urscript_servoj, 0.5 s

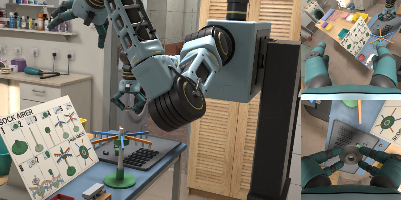R joints 57 30 -64 97 62 -100 35, 471 -111 222, 0 -1 -100, 92 39 0, 31, tips 19 -23 109, 19 24 109, -19 24 109, -19 -24 109. L joints -20 64 74 123 111 -92 55, 367 379 562, 68 -47 -57, -71 -62 -33, 112, tips 19 66 131, 19 -66 131, -19 -66 131, -19 66 131. Torso joints 861. Base. Camera -215 1207 614, 40 -89 -22, -91 -42 5
servoj([0.9950, 0.5315, -1.1224, 1.6966, 1.0866, -1.7468, 0.6066]) # right
rq_move(185) # right
set_thumb([0.019, -0.023, 0.109]) # right
set_index([0.019, 0.024, 0.109]) # right
set_middle([-0.019, 0.024, 0.109]) # right
set_ring([-0.019, -0.024, 0.109]) # right
servoj([-0.3512, 1.1091, 1.2940, 2.1516, 1.9442, -1.6040, 0.9515]) # left
rq_move(0) # left
set_thumb([0.019, 0.066, 0.131]) # left
set_index([0.019, -0.066, 0.131]) # left
set_middle([-0.019, -0.066, 0.131]) # left
set_ring([-0.019, 0.066, 0.131]) # left
set_torso([0.861])
set_base([0.000, 0.000, 0.0000])

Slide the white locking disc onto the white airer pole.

servoj([1.0174, 0.1926, -1.2320, 1.6122, 1.0145, -1.7772, 0.8348]) # right
rq_move(219) # right
set_thumb([0.019, -0.020, 0.107]) # right
set_index([0.019, 0.019, 0.107]) # right
set_middle([-0.019, 0.019, 0.106]) # right
set_ring([-0.019, -0.019, 0.107]) # right
servoj([-0.3506, 1.1104, 1.2943, 2.1532, 1.9452, -1.6031, 0.9539]) # left
set_base([0.000, 0.000, 0.0001])
